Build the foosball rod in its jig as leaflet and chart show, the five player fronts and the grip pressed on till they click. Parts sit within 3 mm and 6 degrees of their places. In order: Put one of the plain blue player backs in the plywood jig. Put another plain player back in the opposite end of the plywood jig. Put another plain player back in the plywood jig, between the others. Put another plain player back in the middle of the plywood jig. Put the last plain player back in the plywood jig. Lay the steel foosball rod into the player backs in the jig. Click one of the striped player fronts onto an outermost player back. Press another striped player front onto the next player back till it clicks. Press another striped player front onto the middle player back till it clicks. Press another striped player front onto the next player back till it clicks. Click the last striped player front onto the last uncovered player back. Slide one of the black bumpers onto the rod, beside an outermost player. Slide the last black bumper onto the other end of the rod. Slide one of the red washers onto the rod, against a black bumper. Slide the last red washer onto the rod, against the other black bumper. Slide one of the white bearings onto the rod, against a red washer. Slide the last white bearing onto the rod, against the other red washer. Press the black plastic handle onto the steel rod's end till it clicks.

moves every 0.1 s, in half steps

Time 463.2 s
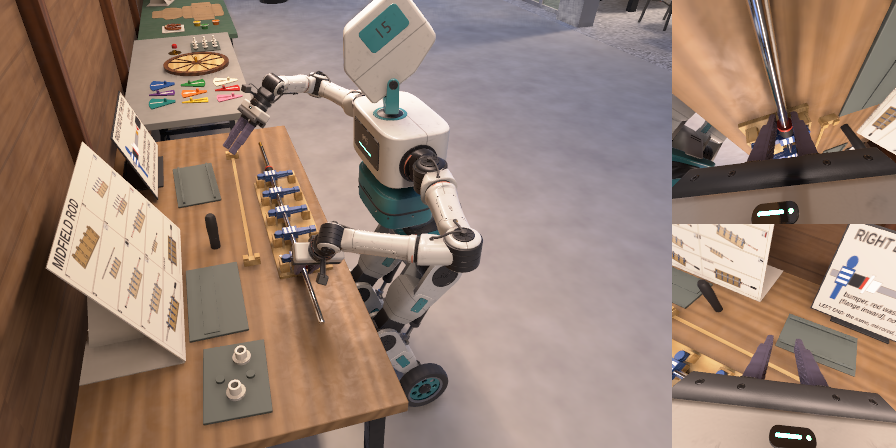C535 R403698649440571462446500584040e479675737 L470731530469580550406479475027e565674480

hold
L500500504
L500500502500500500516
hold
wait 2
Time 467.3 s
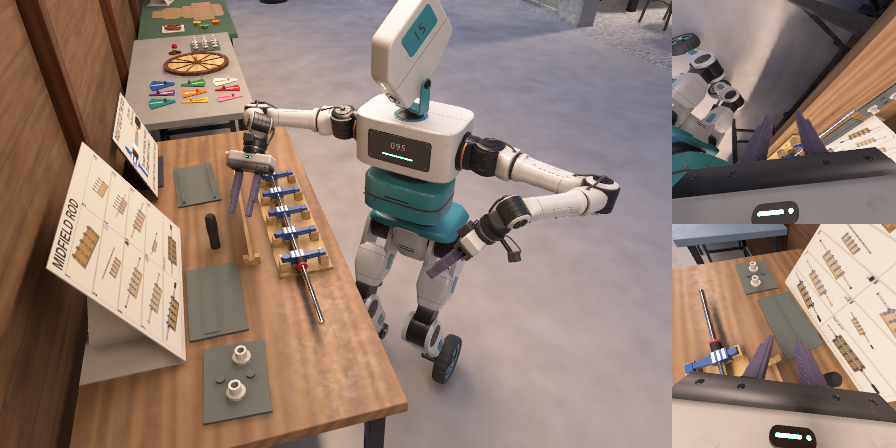C535 R427698551479571432405500530040e428675667 L558714507443580518444479420043e662672529

hold
R499500502
hold
hold
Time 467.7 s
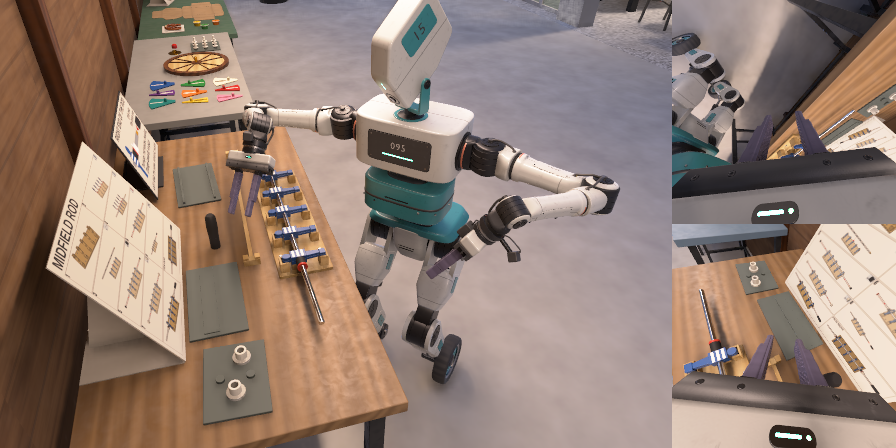C535 R427698552479571432404500530040e428675667 L557714507444580518444479420043e661672529

R503506471499502502500 L499498494491508498500
R506514440497504500500 L500496487483516496500
R506522417496504502500 L498494480478520495500
R507522407495504503503 L499492479475522495497
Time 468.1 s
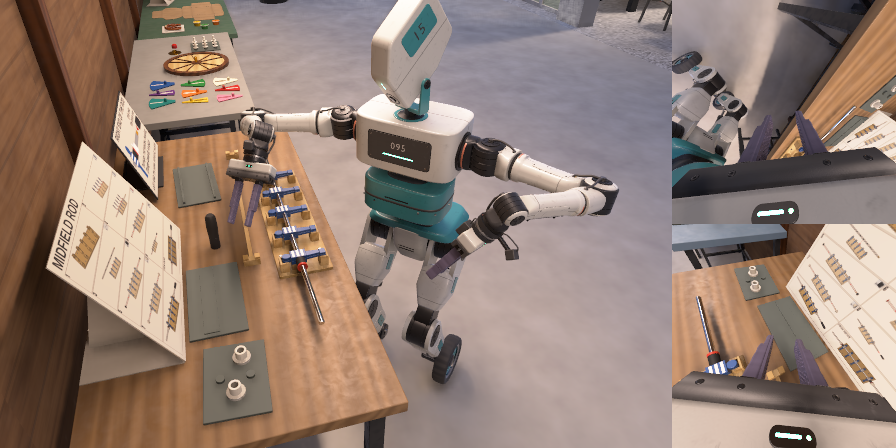C535 R428701540477569432405500532040e426678656 L557713504447584515436472428043e659672527

R508520403495506503500 L499490479473522495500
R509520401493506502500 L499492479473522495500
R509522401493506502500 L499492479473524495500
R508522403495506503500 L499490479472524493500
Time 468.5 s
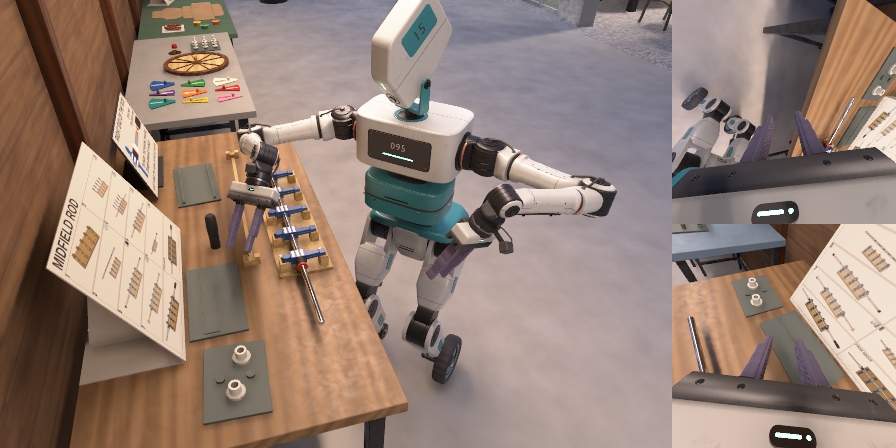C535 R429706519473567430407500536043e427683635 L557711500452588506423462448040e656671524

R509520401495504503500e520508416 L499490479472524493500
R509520401493504502500 L499492479473524495500
R508520403493506502500 L498492477473524495500
R508522403493506502500 L498490477474522494500
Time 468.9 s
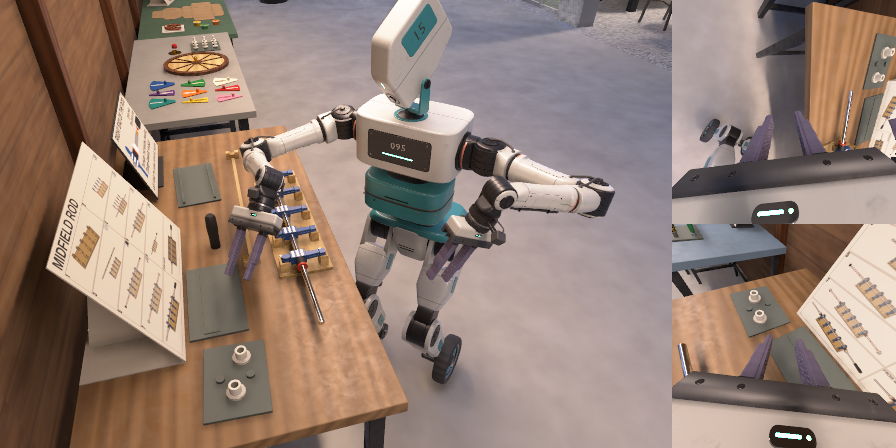C535 R431711497470564429408500539043e433685615 L557709495457590496414457472040e654670522

R506520401492506504500 L498490477474522494500
R506520401493506505500 L499490479473524495500
R509520401495504503500 L499490479473524495500
R508520403493504502500 L498490477474522494500
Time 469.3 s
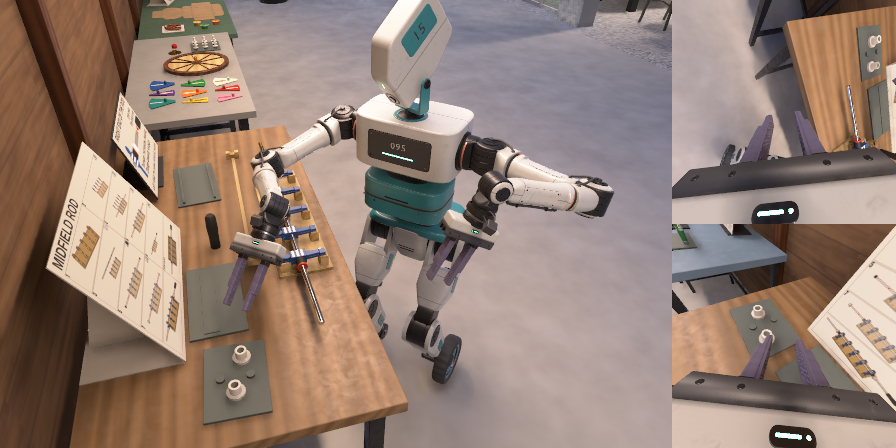C535 R433716475466561428410500543043e445686597 L557707490459590484409458497040e653669521

R506528411493506502500 L497490482477520496500
R506534424495504503500 L497492485481518497500
R504538451495502503500 L499494489485512496500
R501540477 L498496493490508497500
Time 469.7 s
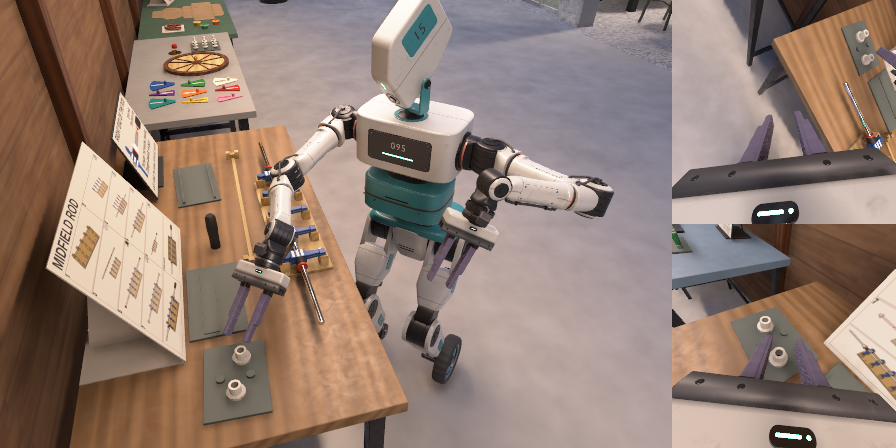C535 R435723459463558427411500545043e460687583 L556705486459588477409462515040e652669521

R497528495
L501500498
hold
hold
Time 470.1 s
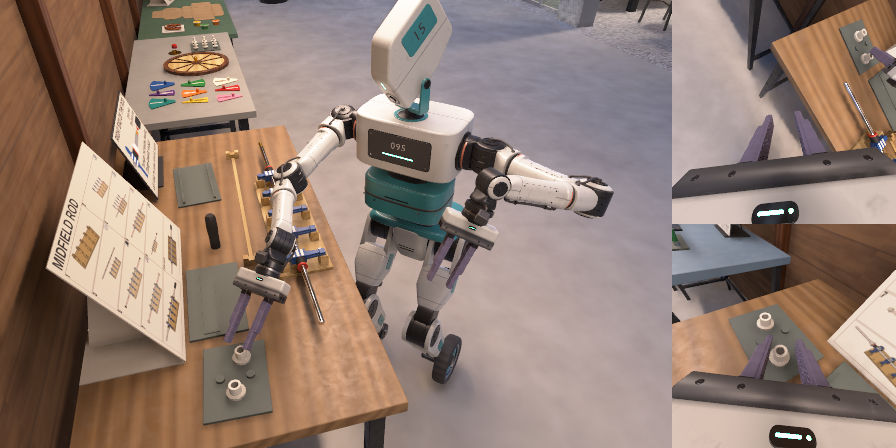C535 R435727458463557427411500546043e461688583 L556705486459588475409463518040e653669521

hold
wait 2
R502496494
R505496491
R504506493
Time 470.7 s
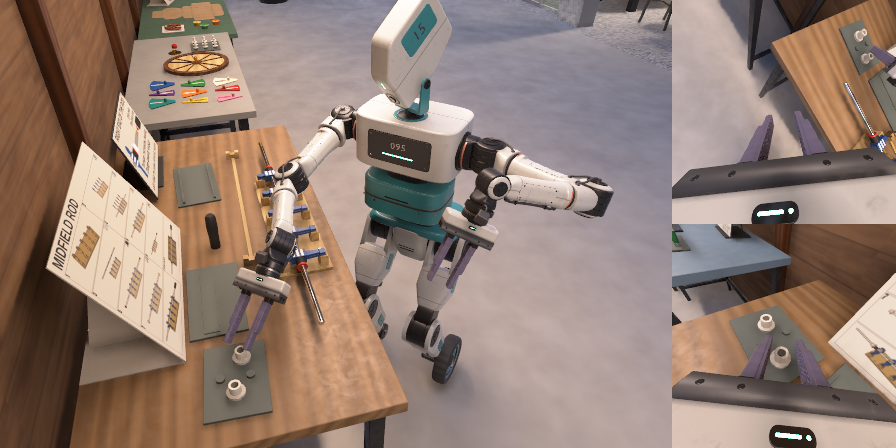C535 R435726457463557427411500546043e462688582 L556705486459588475409463518040e653669521

R501518498
R499528502502502501500
R499530502
R500524500500500500500
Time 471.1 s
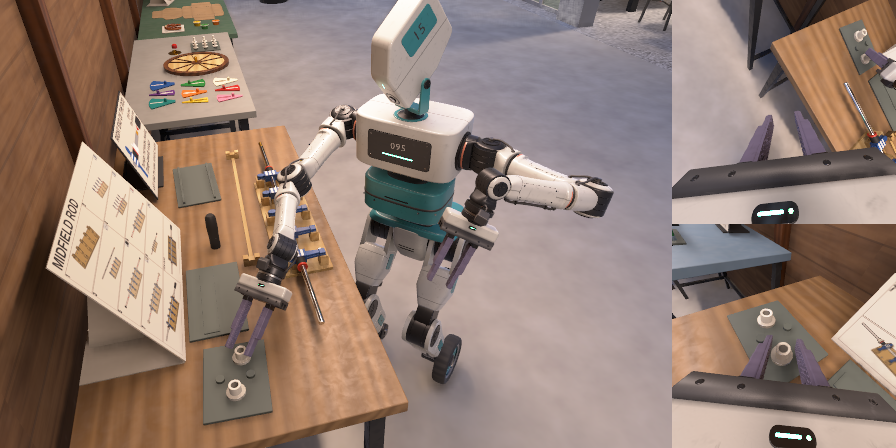C535 R435731457462557427411500546043e464690581 L556705486459588475409463518040e653669521

R500518500
R500512500
R501506498
hold
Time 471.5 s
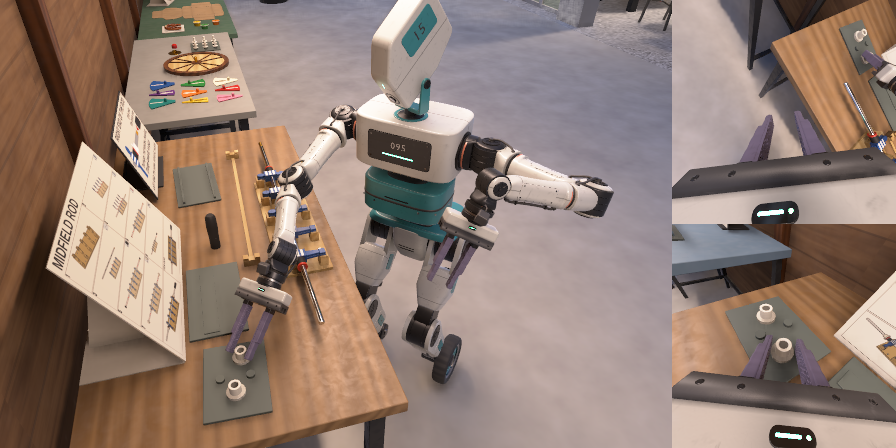C535 R435734457462557427411500546043e465691581 L556705486459588475409463518040e653669521

hold
R499500502500500500460
R499500502500500500460
R500500500500500500460
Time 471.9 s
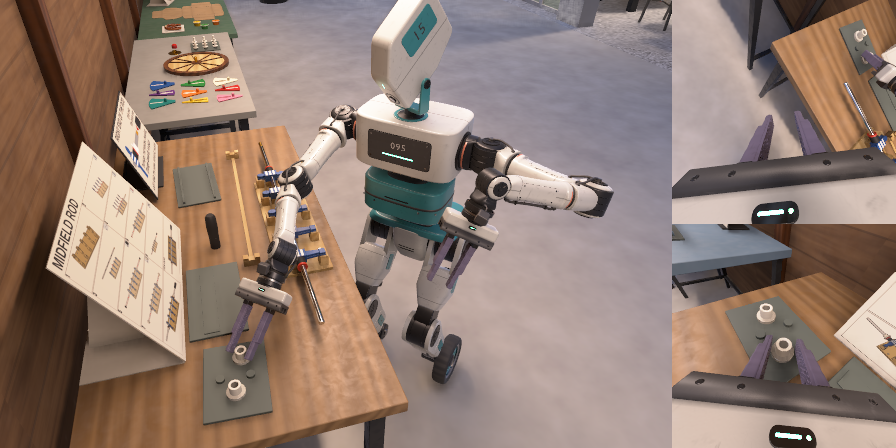C535 R435734457462557427411500546042e465691581 L556705486459588475409463518040e653669521

hold
R500500500500500500468
hold
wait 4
R500474500
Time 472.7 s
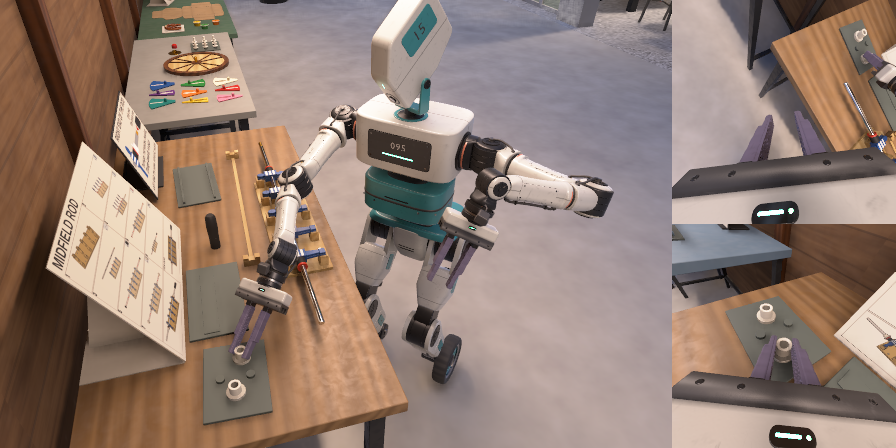C535 R435734457462557427411500546026e465691581 L556705486459588475409463518040e653669521

R500446500
R501424498
R500412500
R500408500
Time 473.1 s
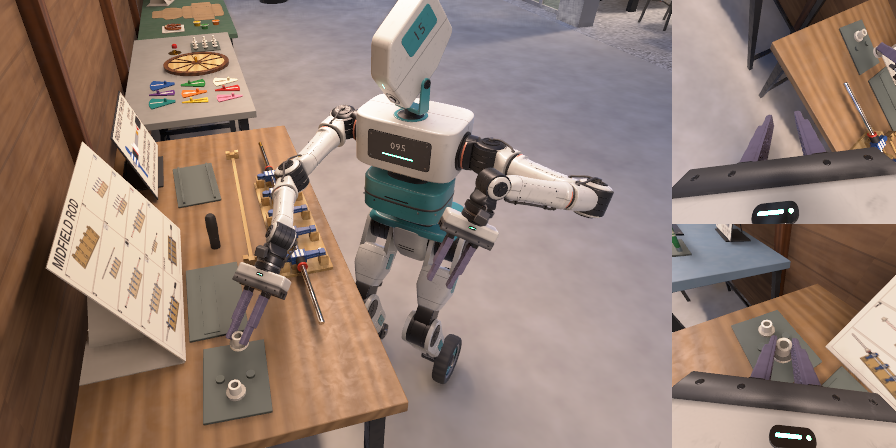C535 R435719457462557427411500546026e462684581 L556705486459588475409462518040e653669521

R500410500
R501410498
R500412497
R501428498
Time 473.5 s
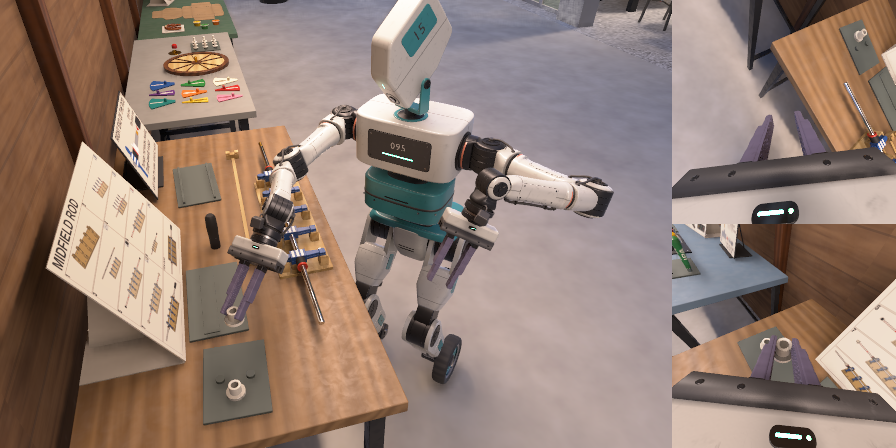C535 R435699457462557427411500546026e463674580 L556705486459588475409463518040e653669521

R500448500
R500472500
hold
R498500499
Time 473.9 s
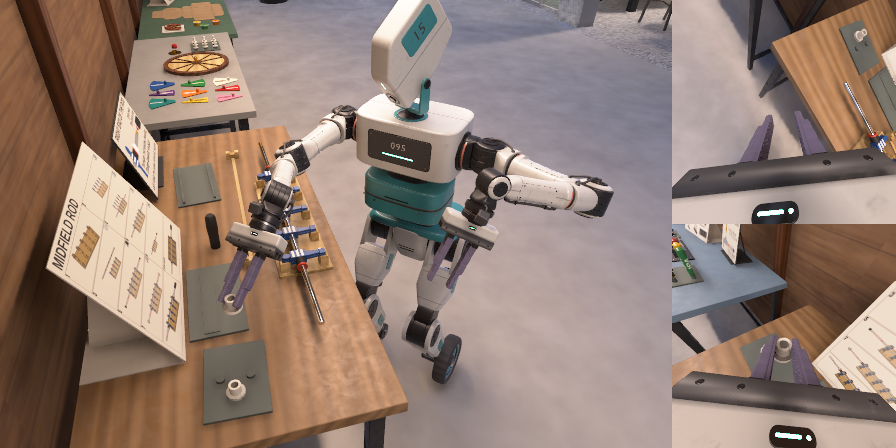C535 R435692457462557427411500546026e464670579 L556705486459588475409463518040e653669521

hold
hold
B500500499
B498500492
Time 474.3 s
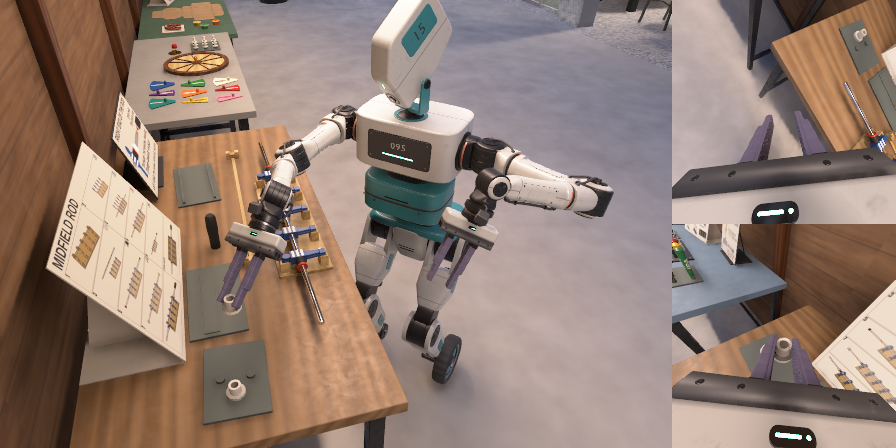C535 R435692457462557428411500546026e464670579 L556705486459588476409462518040e652669521

B496500480
R497498503 B493500465
L497500500 B490500452
R498500503 L496500502 B487501442
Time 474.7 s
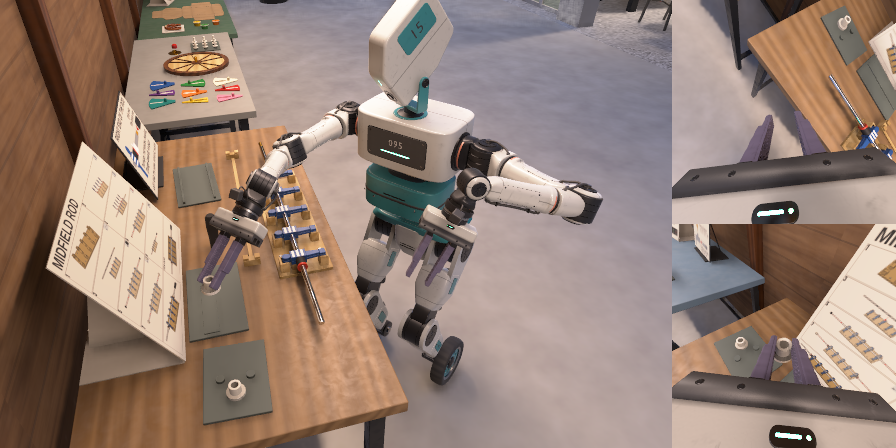C535 R417692477453557433418500557026e462670592 L541705490456588481412462529040e643669515

R499500502 B485501435
R499500502 L500498500499502502500 B485501431
B485501429
L500500500500500500500 B485501430
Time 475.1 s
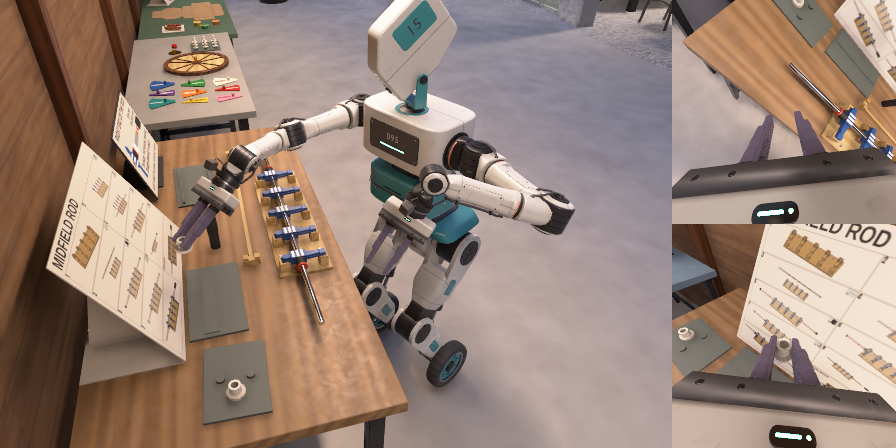C535 R393692517440557444432500573026e460670619 L516705503453588491421462548040e623669505

B486501435
B488501443
B490500454
R500500498 B493500466
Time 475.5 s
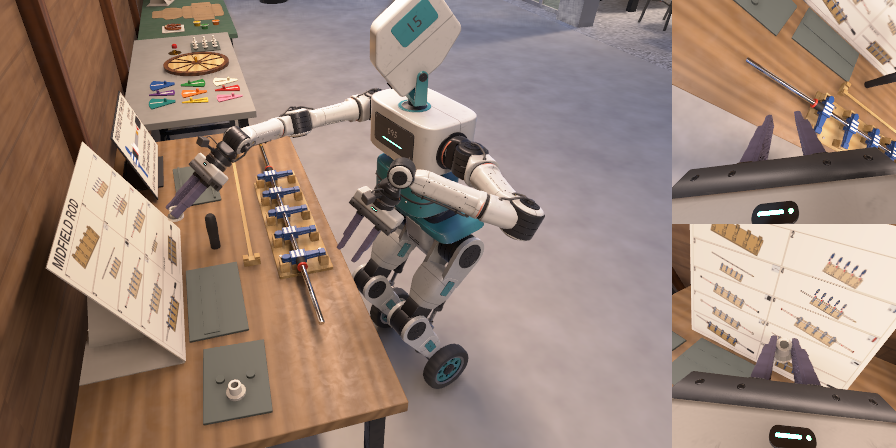C535 R380692550432557454444500583026e464670641 L500705516452588499429462560040e603669500

R500500498 B496500480
R501500496 L502500498 B499500491
R503500494 L503500496 B505500488
B513500473
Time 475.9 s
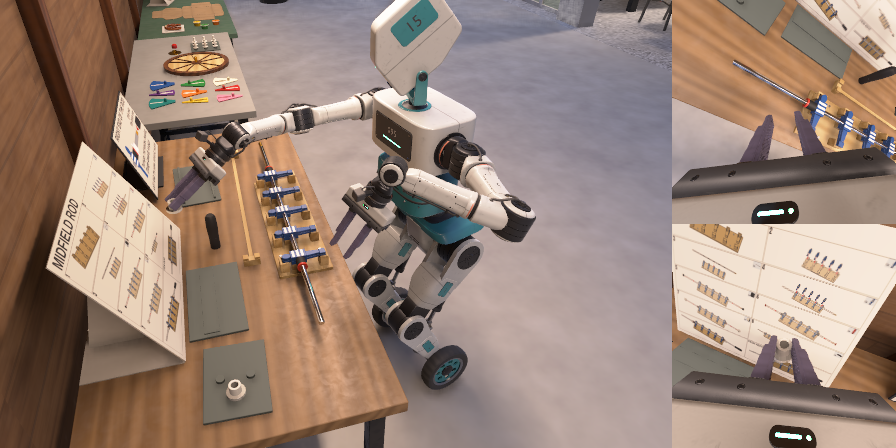C535 R377691558429557458449499586026e465670646 L495705519452588501432462563040e597669499

R495502503 L496502501 B520499456
R493504505 B525499444
R498502504 B527499437
L498500500 B528498435
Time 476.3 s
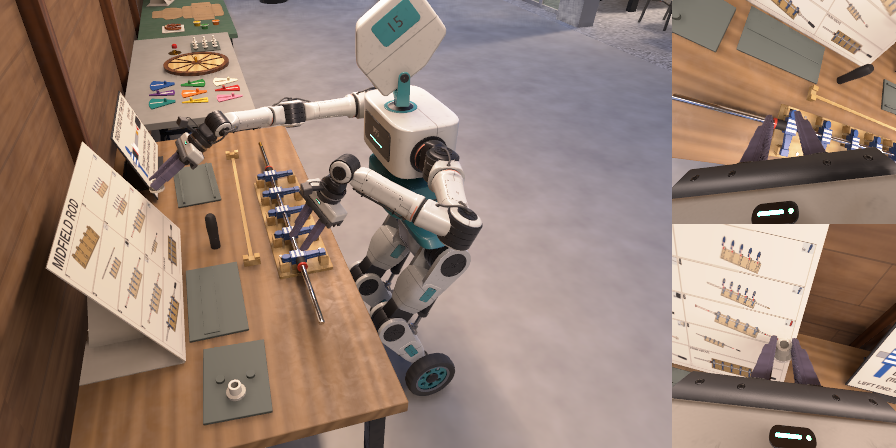C535 R355692590423557471464500593026e459670660 L464705530453588509444462574040e565669493

B527498438
L500500502 B524499446
B518499458
B511499473
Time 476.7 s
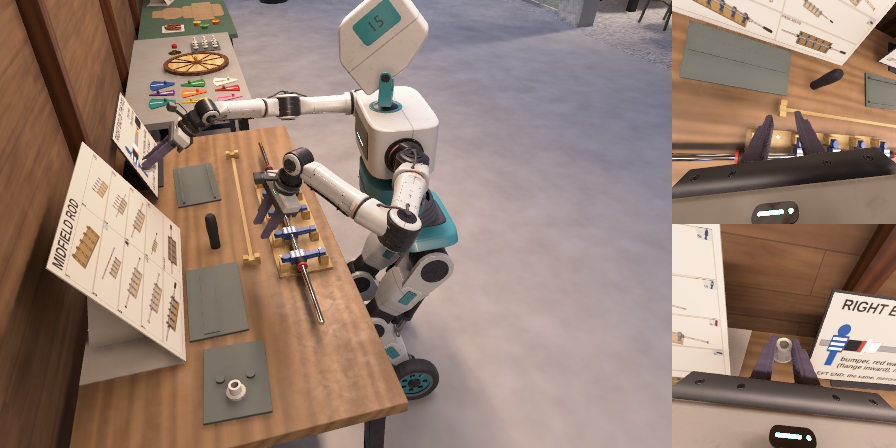C535 R341692620420557483479500598026e454670674 L440705545455588516456462582040e531669492

R502496498 L504498497
R501498496
R503498493
hold
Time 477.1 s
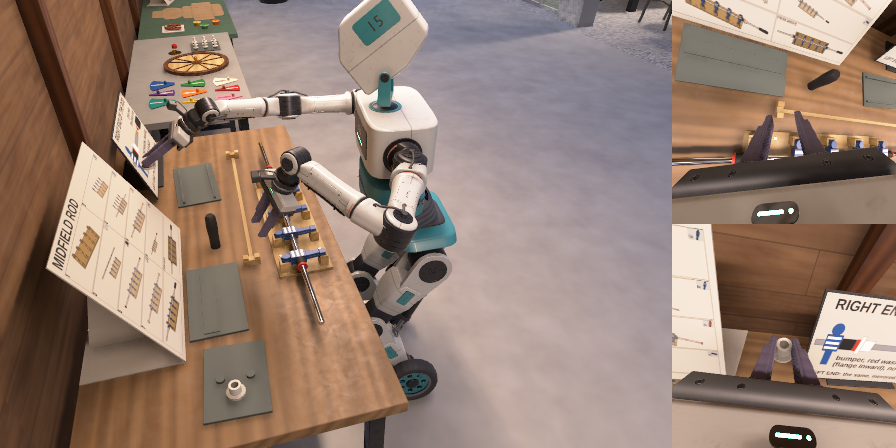C535 R341692620420557484480500598026e455670675 L440705545455588517457462582040e529669492

hold
hold
hold
E504500
E522500
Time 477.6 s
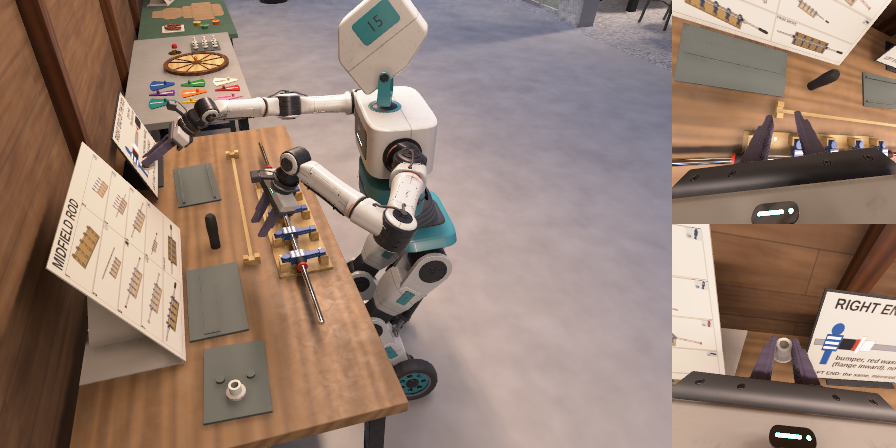C535 R341692621420557484480500598026e455670675 L440705545455588517457462582040e529669492

E550500
E578500
E591500
E583500
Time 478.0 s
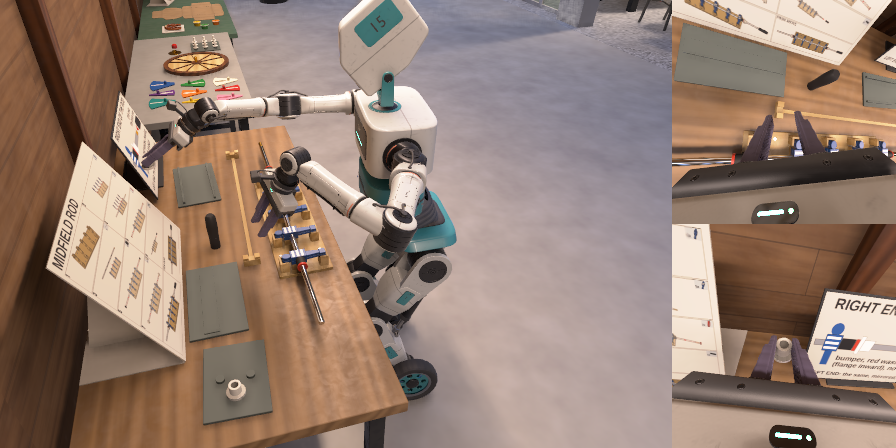C535 R341692621420557484480500598026e455670675 L440705545455588517457462582040e528669492

E555500
hold
hold
hold
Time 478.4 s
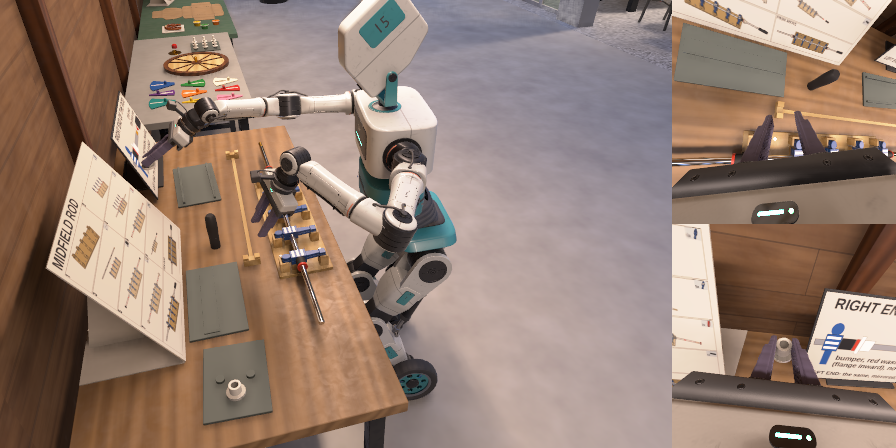C535 R341692621420557484480500598026e455670675 L440705545455588517457462582040e528669492

hold
hold
hold
R515508527493506494500 L499504468495502505500
R532516557485510485500 L496508434491504508500
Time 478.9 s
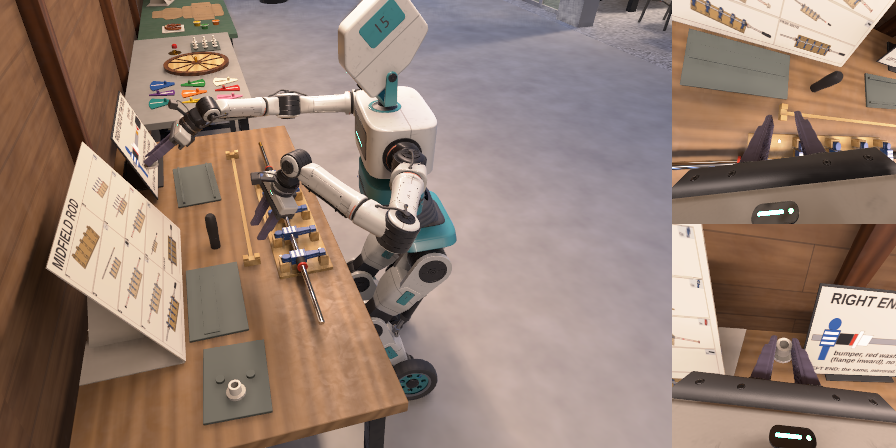C535 R343693625421559484483504598026e454671678 L440706540453587515459463583040e530669492

R543524577481512480500 L496510413488506511500
R549526585477516477500 L494512403486508513503
R551528589476518474500 L495512395486508513500
R553528590478516475500 L495512395485508515500
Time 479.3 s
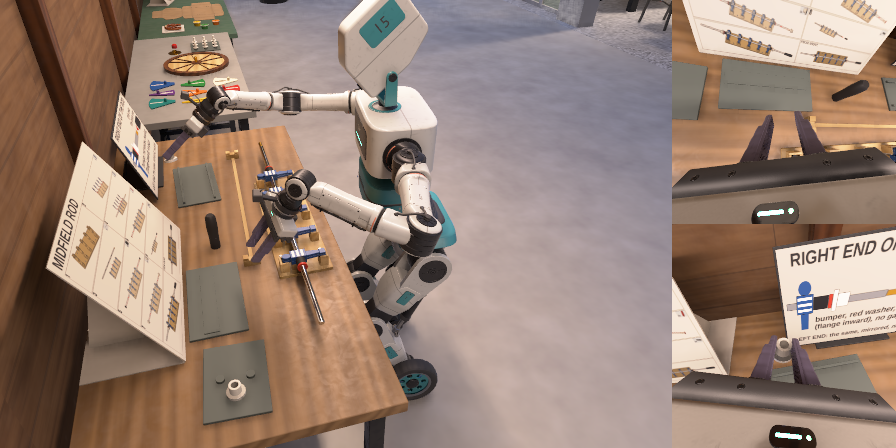C535 R354698643429569482497522597026e454677700 L438708518446583510467468589043e543671490

R553528590478516475500 L494512396485508515500
R551528590476516474500 L494512396485508515500
R551528590477516473500 L494512396485506515500
R552526588479518473500 L496512397484506514500
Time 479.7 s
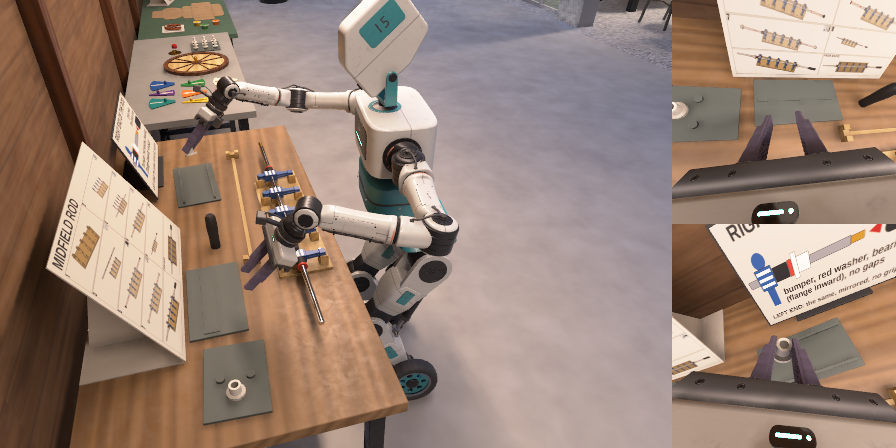C535 R365704663440577477514538591026e460682717 L437711495437578505476475594043e553671491

R552524588478518475500 L496512397484508512500
R554526588476516474500 L494512396486508513500
R553526590476516474500 L494512396485506515500
R552524588478516475500 L494510398484506514500
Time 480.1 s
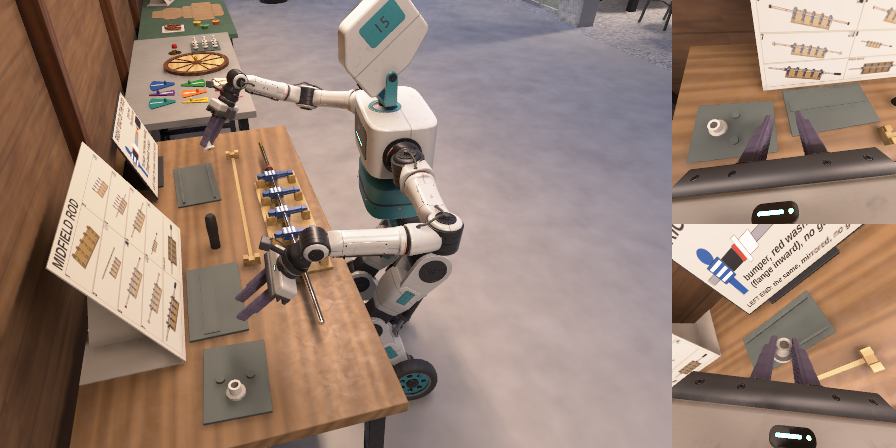C535 R377710682452582470533549581026e469685732 L436714472430571500484483597043e556671491

R552524588478518475500 L494512398484508514500
R553524586477518477500 L494512398485508515500
R553524586477516477500 L496512397485508515500
R551522585476516474500 L495512399484508514500
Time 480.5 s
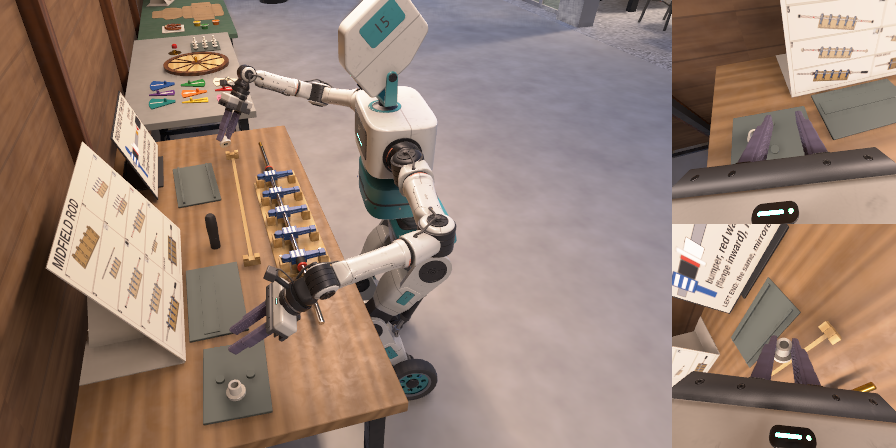C535 R389715701462584461552554566026e480687744 L435716450423563498492492599043e552672491

R551522585476516474500 L494518405484506512500
R551522585477516477500 L495528415487504511500
R550522587479516477500 L497538445491502508500
R550522587478516475500 L499542475495502503500
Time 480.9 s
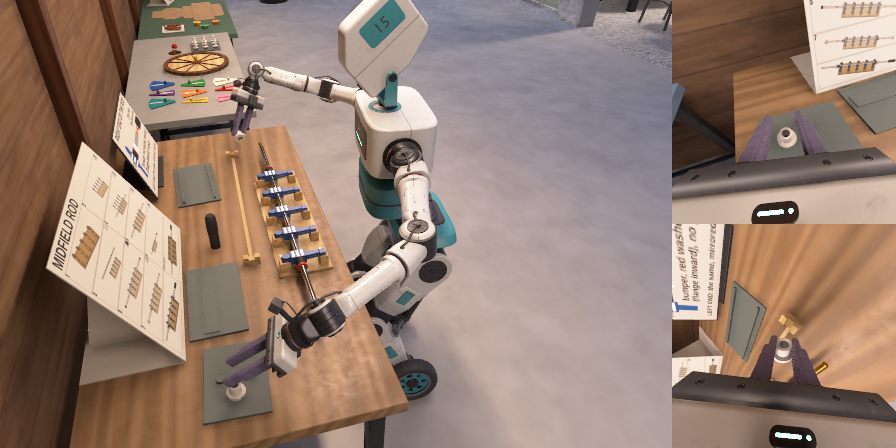C535 R400720720471582451569553548026e490687752 L434723435418557496495499600043e542676490

R551522585478516475500 L500526492
R551522585477516477500
R549520585479518477500 L500502500
R545522577479516477500
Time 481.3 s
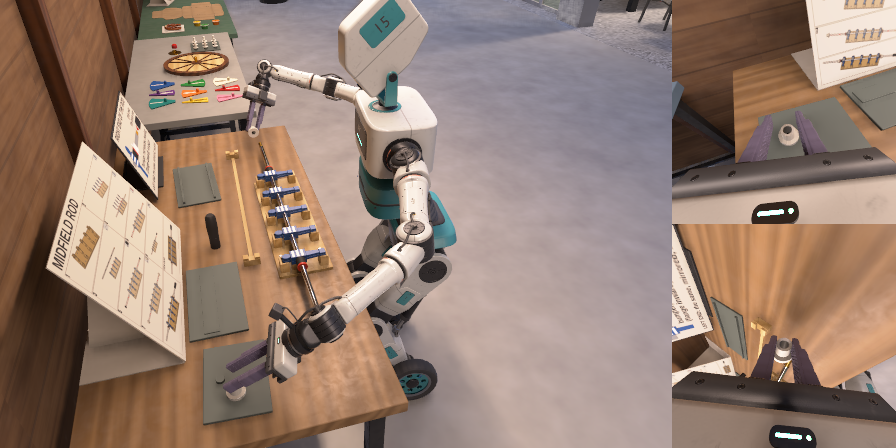C535 R411724739478577440584547529026e495686755 L434725434418558496496500600043e540677491

R529532546486510484500
R511540513493506490500
R502526501
R501508498
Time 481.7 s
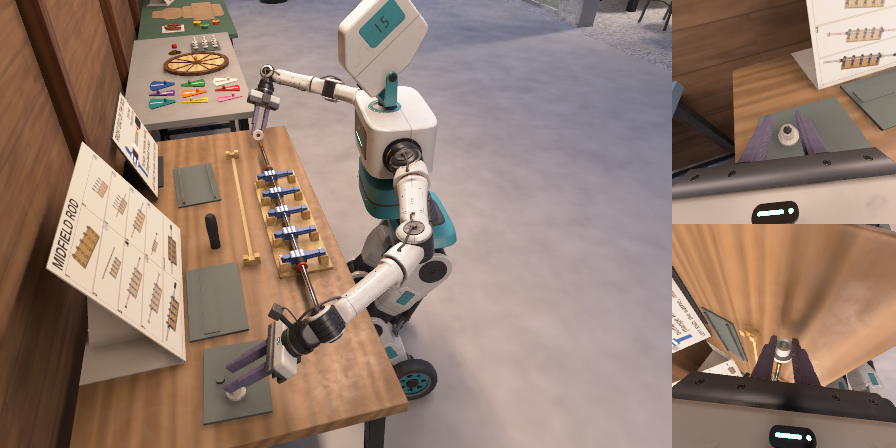C535 R413730743481574436587543523026e494687754 L434725434418558496495500600043e540677491

hold
hold
hold
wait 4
R503502476
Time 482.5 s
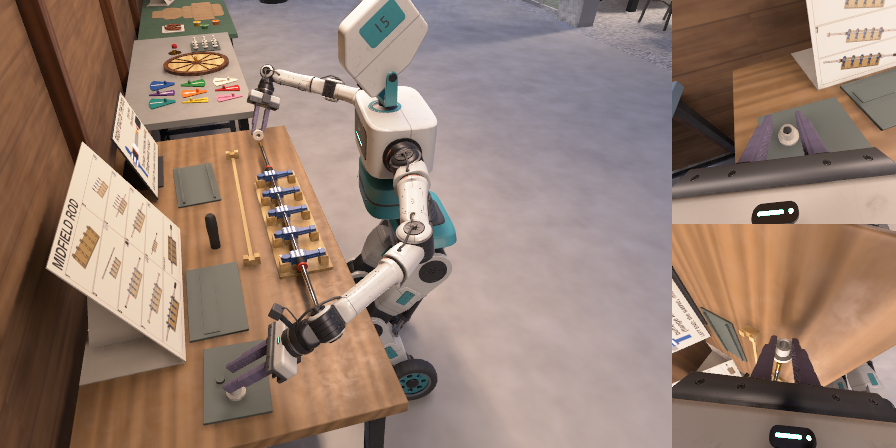C535 R413730742481575436587542523026e494687754 L434725434418558496495500600043e540677491

R507504452
R511504445498500499500
R513504448
R511504453
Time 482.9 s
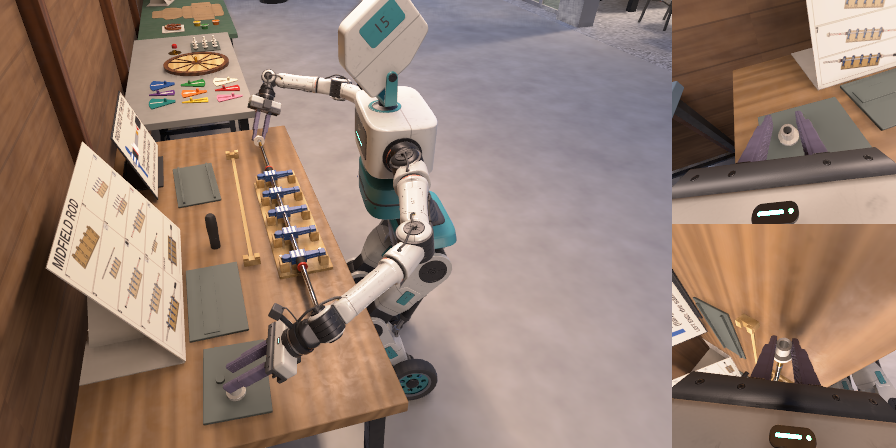C535 R416732731481575436588542523026e501687758 L434725434418558496495500600043e540677491

R511500462
R510498465
R510498465
R507500467
